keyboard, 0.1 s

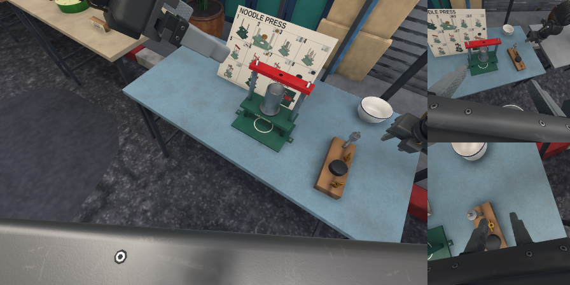R 524 488 300, 25 91 34, 74 5 -67, 40. L -20 156 285, 69 64 34, 45 -1 -89, 110. Base. Camera 670, 0 85 52, 100 0 0

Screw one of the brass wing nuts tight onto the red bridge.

B 9 0 1.9
